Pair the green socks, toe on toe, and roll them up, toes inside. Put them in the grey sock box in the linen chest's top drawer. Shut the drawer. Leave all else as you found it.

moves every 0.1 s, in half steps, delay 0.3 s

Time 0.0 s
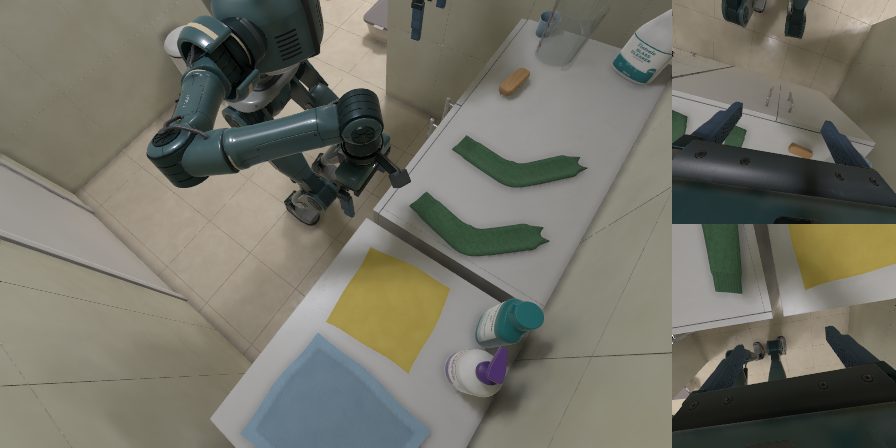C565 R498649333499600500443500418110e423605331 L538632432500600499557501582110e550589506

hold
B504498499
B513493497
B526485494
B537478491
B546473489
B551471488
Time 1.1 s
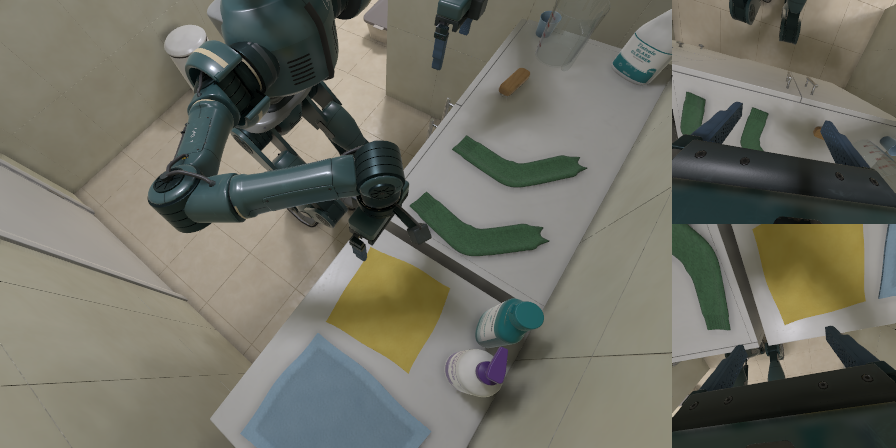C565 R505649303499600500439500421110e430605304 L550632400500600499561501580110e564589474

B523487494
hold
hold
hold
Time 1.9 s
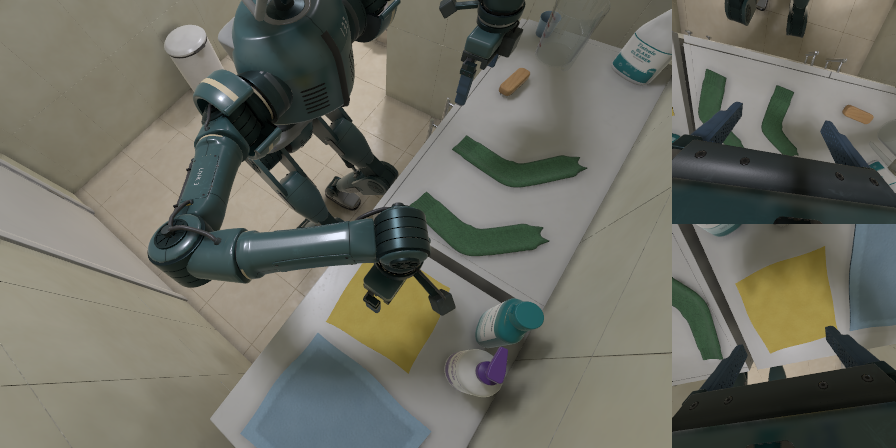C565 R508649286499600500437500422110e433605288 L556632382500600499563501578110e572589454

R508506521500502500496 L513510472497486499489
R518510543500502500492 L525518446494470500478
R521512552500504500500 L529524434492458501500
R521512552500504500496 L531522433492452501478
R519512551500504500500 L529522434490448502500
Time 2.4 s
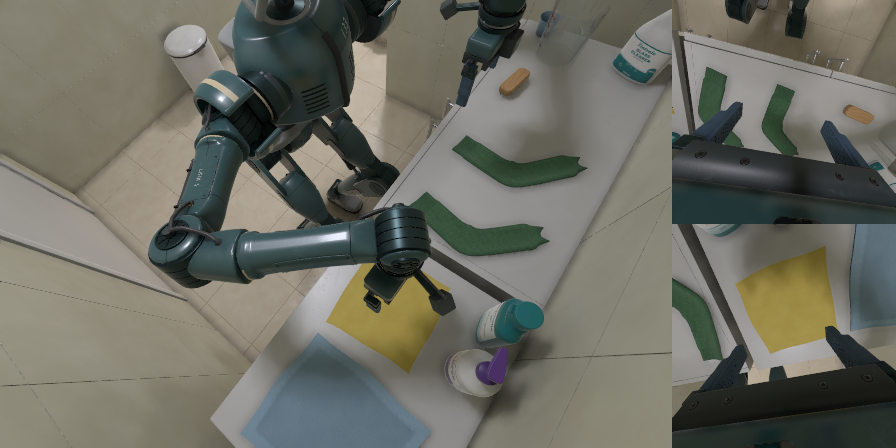C565 R509649288499600500437500423103e435605288 L557634378500600498557502582104e572589451

R521512552500506500496 L531522433488444502485e494500462
R521512552500506500500 L532522435489440504500e494500462
R519512551502506499496 L529520434487436505486e494504460
R519512551502506499500 L529522434486434507500e494508462
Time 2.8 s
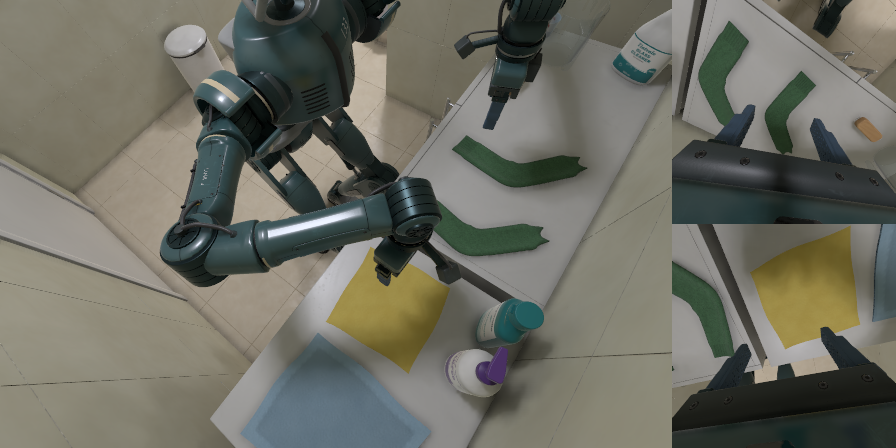C565 R514652299499600500434499425094e440604289 L564638363500600491524508597074e572590441

R521512552500506500496 L531522433486432509486e494510460
R521512552500506500500 L529522434485430512500e494510460
R520514550500506500495 L529524434485430512487
R518516549500506500500 L528528437483432513500
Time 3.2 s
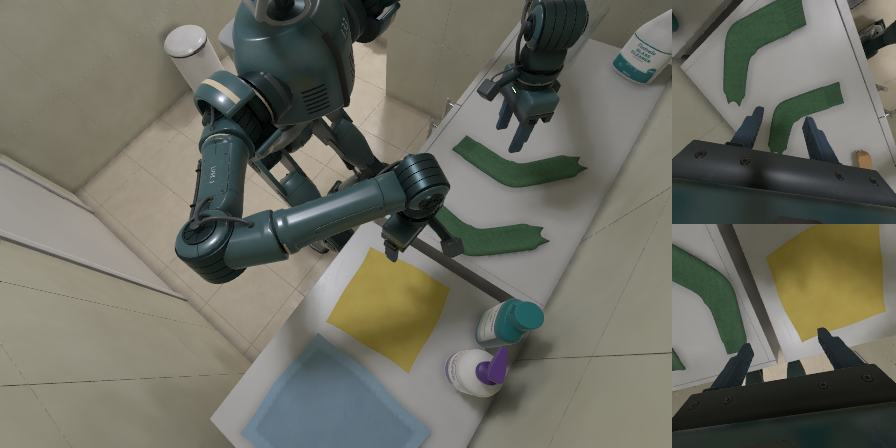C565 R518654310499600500431500428086e446604290 L570643349501599483477517596051e571591432

R520518548501506497500e532492512 L527532441484432514497
R519520546501506497500e529494511 L525534446485434516500
R518522543500506500500 L522536449485438518500
R514524539500506500500 L521540452485442518500
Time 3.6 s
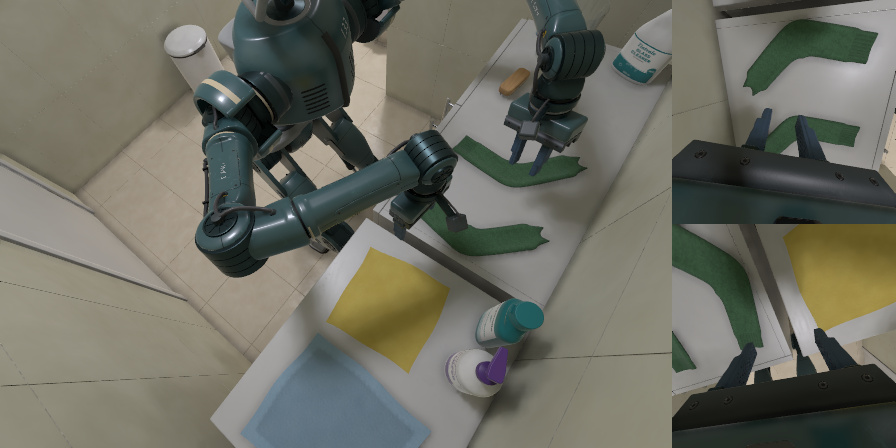C565 R522658321499600500427499431081e453603292 L576649335502596473431521569033e569595424

R516524537500506500500 L520542454485444518500
R514524538500506500500 L518544457487448517500
R515526535 L520546461489454517500
R513528536502504499500 L517546460490460514500
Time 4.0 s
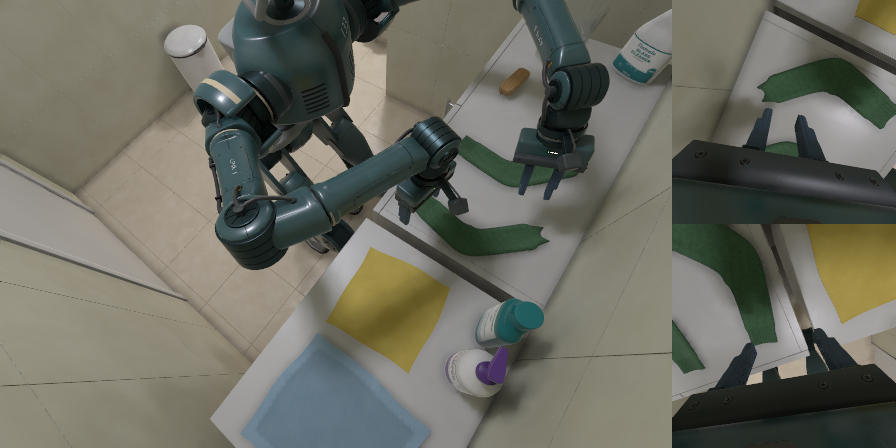C565 R526663330500600500424500435081e460603294 L581657324503594465406514530033e568601417

R512526532 L516542462492466514500
R508516521 L511526477495480508500
hold
hold
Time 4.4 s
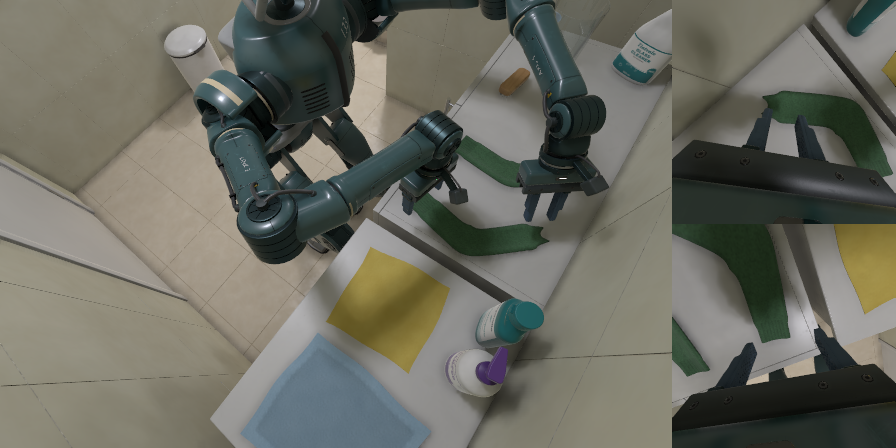C565 R529668338500600500422500437081e466605296 L585666316504591459400503497033e566608410

hold
hold
hold
R501526497500502500500 L492528490
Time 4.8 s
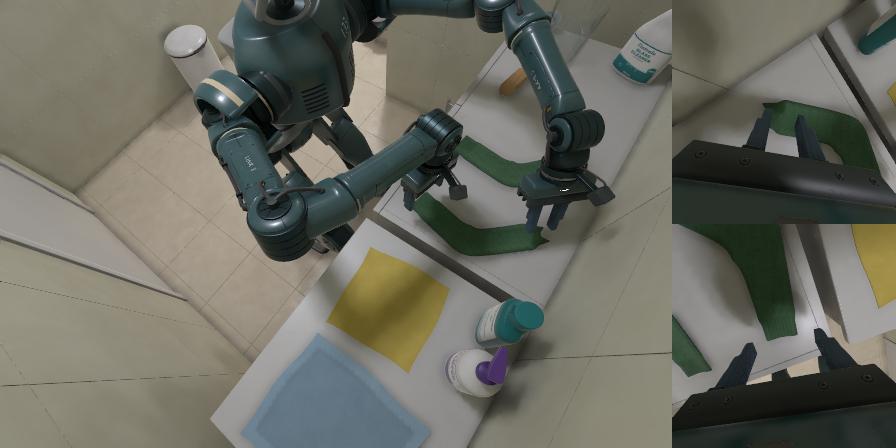C565 R529669340500600500422500437081e467605297 L586668314504591458400500491033e566609409

R501552497 L485554482500502500500
R501562497 L486564484
R499550498 L495554493
R500538500e504510501 L497542499
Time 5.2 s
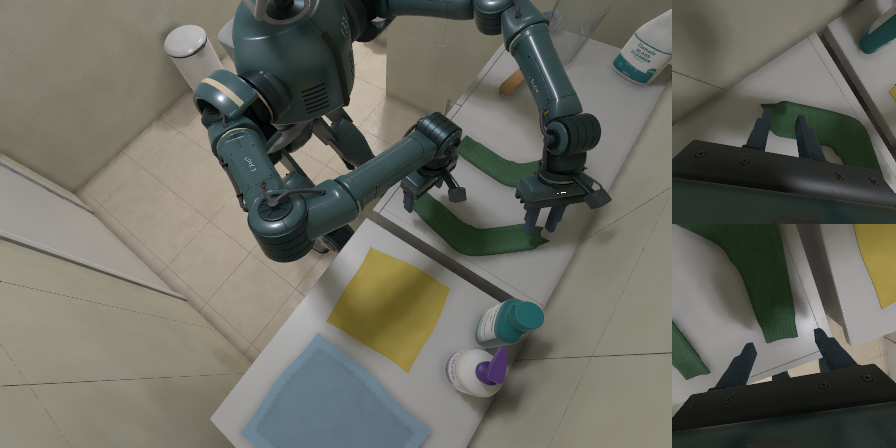C565 R529677339500600501421500438081e468608296 L583676311503591458400500492033e565613407

R500526500e505504502 L500528500
R502514499 L499524503
hold
R502508499500500500500
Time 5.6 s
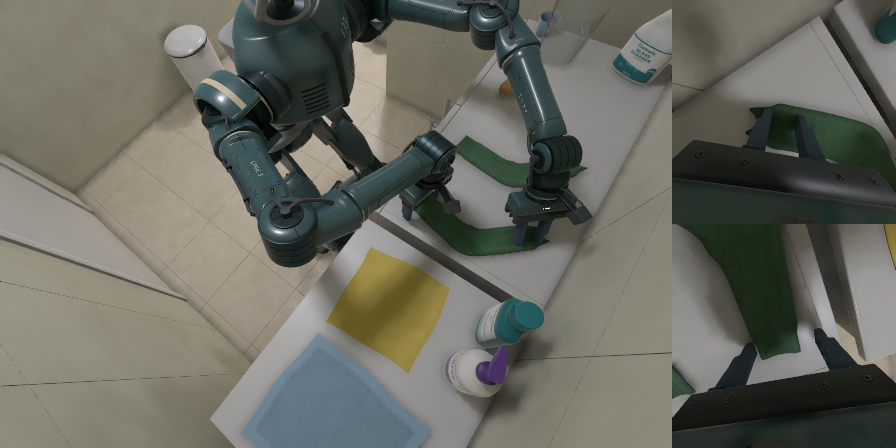C565 R529683339500600500421500438081e469611296 L583681311504590457400500492033e565617406

R502506499500500500460 L498524501504502501490
R502506499500500500460 L498524501504502499490
R501506497502500499460 L501524502504500499490
R501506497502500499460 L503524503504500501490
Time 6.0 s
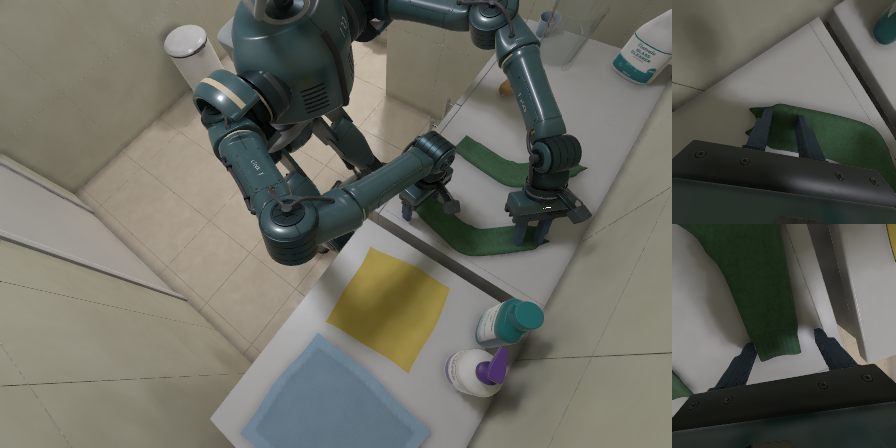C565 R529683339500600500421500438077e469611296 L583681311503590457400500492031e565617406

R502506499500500500460 L503524503503500501490
R505506502500500500490 L501524504502500499493
R503506501502500499490 L501524504504500499493
R502506499502500499490
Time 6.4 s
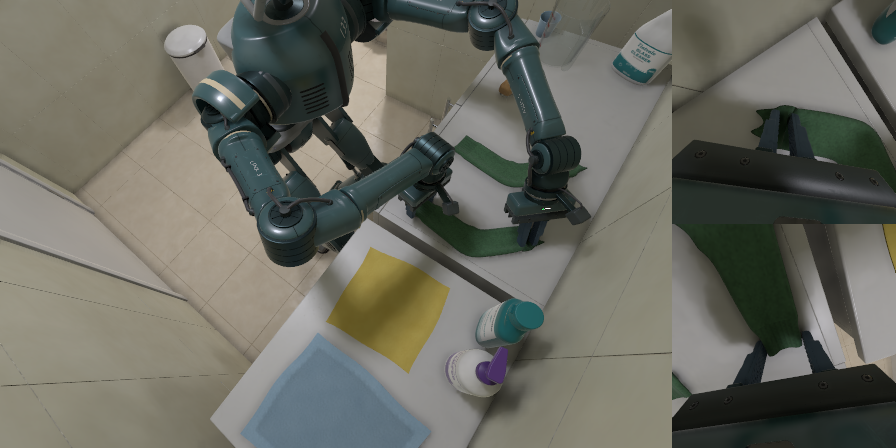C565 R529683339500600500421500438041e469611296 L583681310503590456400500492013e565617406

R502506499500500500490
R505506502500500500490
R505506502502500499490
R504506501502500499490
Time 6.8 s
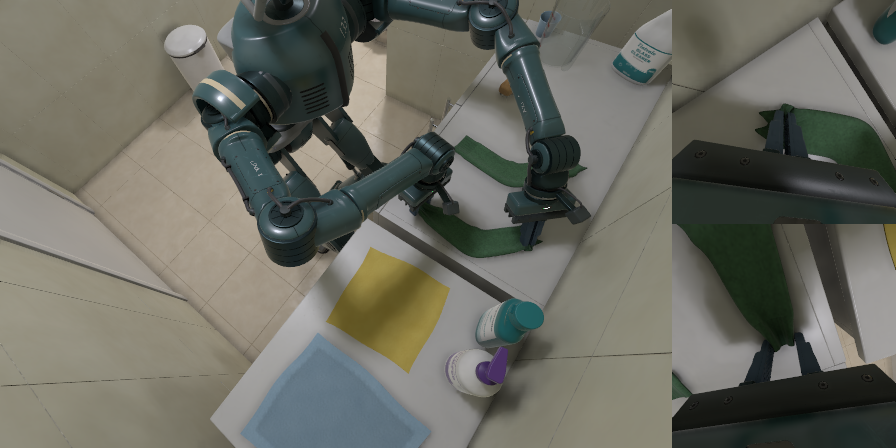C565 R529683339500600500421499438028e469611296 L583681311504590456400501492004e565617406

R502506499500500500490
R504506501500500500491
R504506501500500500494
hold
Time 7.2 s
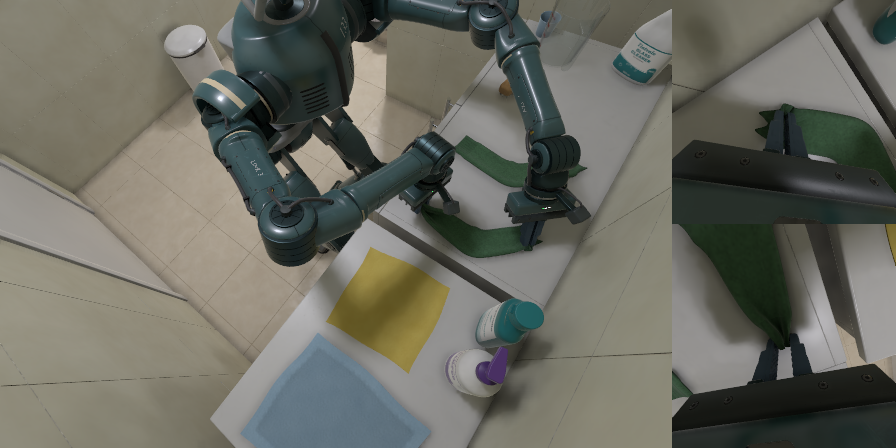C565 R529683339500600500421500438011e469611296 L583681311504590456400501492004e565617406

hold
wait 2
R501506497500500500490
hold
hold
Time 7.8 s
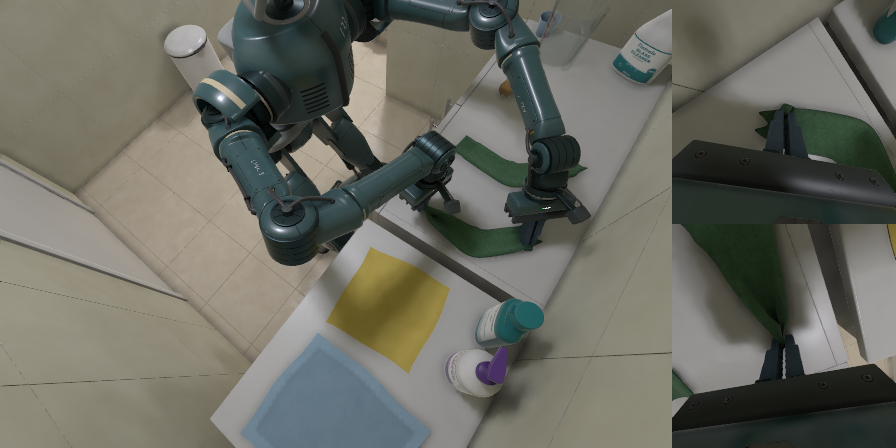C565 R529683339500600500421500438006e469611296 L583681311504590456400501492004e565617406

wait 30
R502478499 L501496504
R503450501 L502468506
R508432510 L508440510
R514432520 L514428520500500500495e508458521
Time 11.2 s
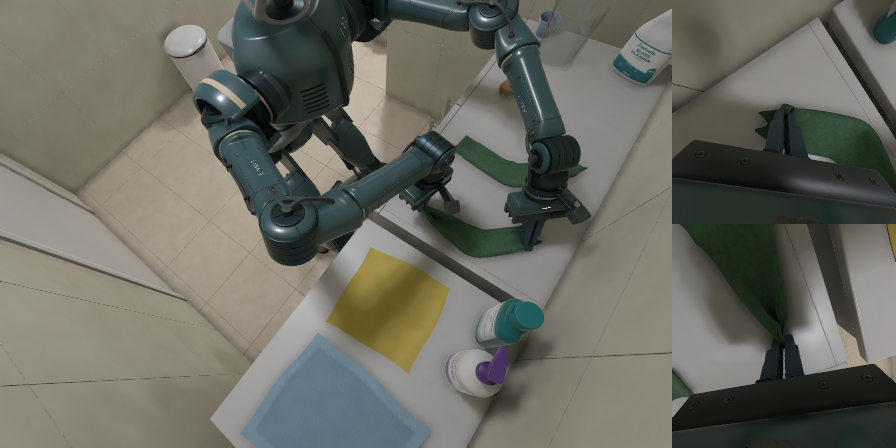C565 R529683339500600500421500438005e469611296 L583681311504590457400501492003e565616406

R528440535 L528438535e512458534
R534448541 L532450541
R522470530 L524470530
hold
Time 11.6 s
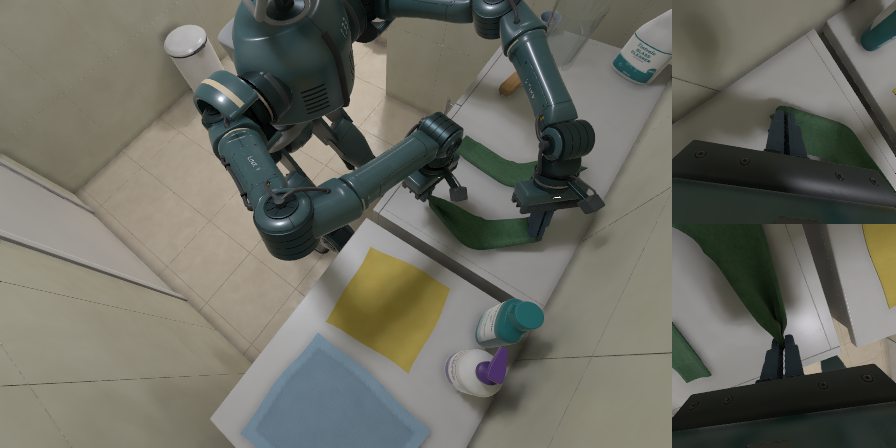C565 R532670342500600500421500438005e471604300 L585669314504591458400500492002e567609411

hold
R499502498
L500500500
hold
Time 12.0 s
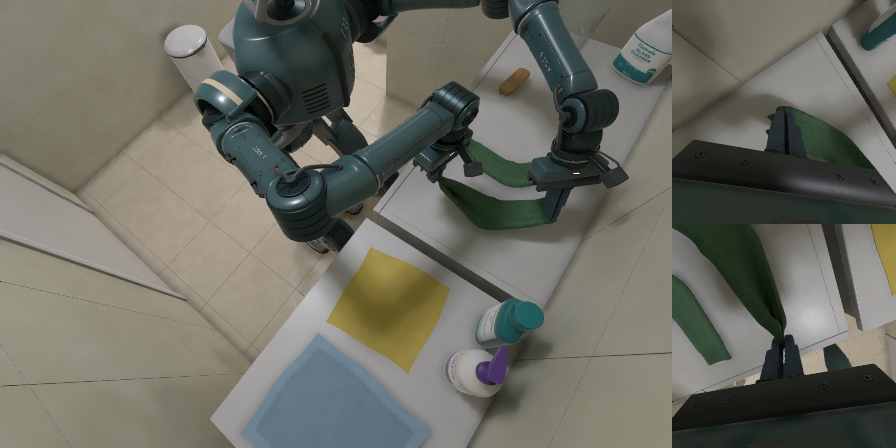C565 R536664347500600500421500438005e475603302 L589664319503591458400500492002e568606414

hold
R528498524500496500500 L528498530500496500500
R554496548500494500500 L557496558500492500500
R566496563500492500500 L574496573498492501500
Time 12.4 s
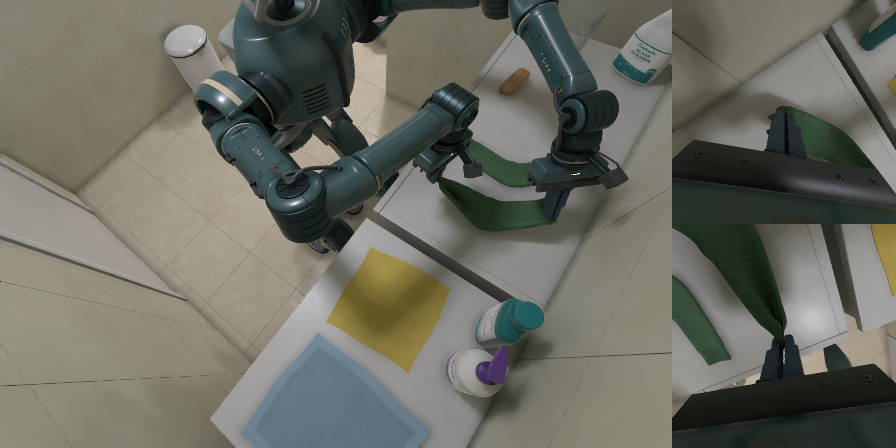C565 R536664347500600500421500438005e475603302 L589664319504591458400500492002e568606414

R563496562499490498500e561498561 L569498571501492502500
R556506560499492498500e554502561 L564502570500492500500
R550518561499494498500e549510559 L560512572500492500500
R537534559 L546528568
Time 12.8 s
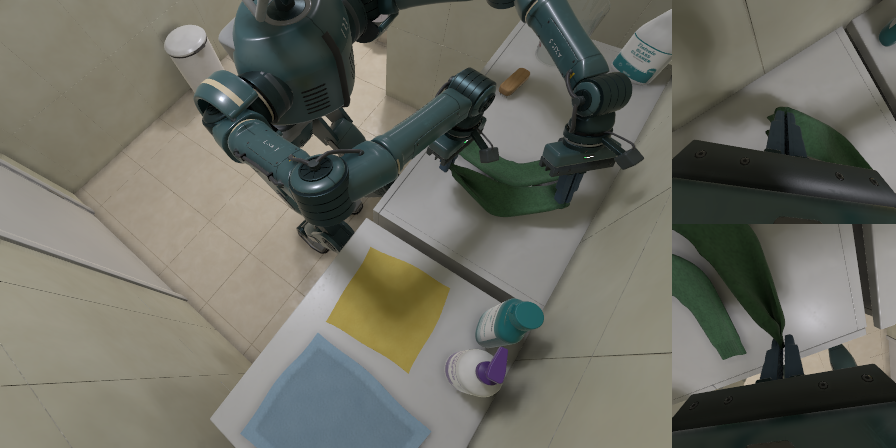C565 R546663357499600500424499434005e487603313 L601663330505590458401500487002e574606425

R524542555 L532540563
R518546549 L521550558502500499500
R516548543 L517554551
R511548530 L511554536
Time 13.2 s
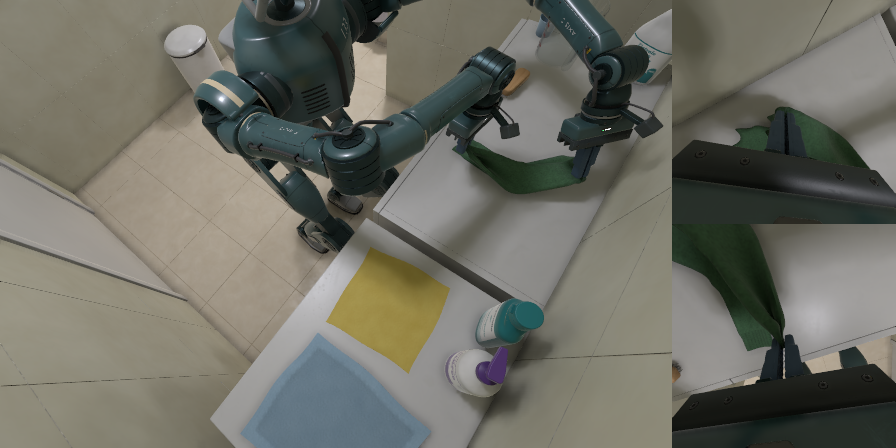C565 R556669371500600500427500432005e496606324 L613668346507590458401500483002e578608437

R504542518502498499540 L506546521500500500531
R502524506500498500540 L502528510
R501508502500500500540
R500500500500500500540
